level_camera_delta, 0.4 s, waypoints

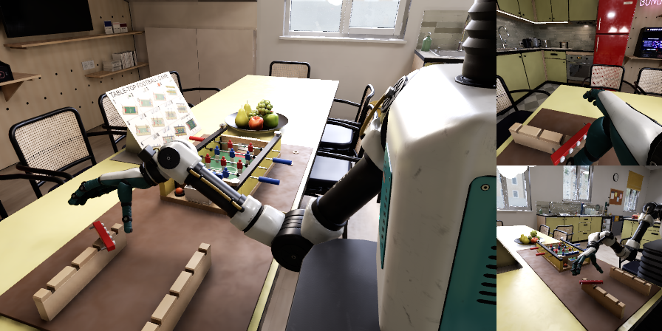R -326 417 581, -40 76 -50, -90 -23 37, 96, tips 15 -28 113, 21 121 115, 4 122 115, -13 120 113, -29 117 93. Base. Camera 1286, 0 45 90, 100 0 0

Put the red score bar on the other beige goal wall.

R503503493463547506500t500506504i500496503m500495504r500496503l500497503 B500500500
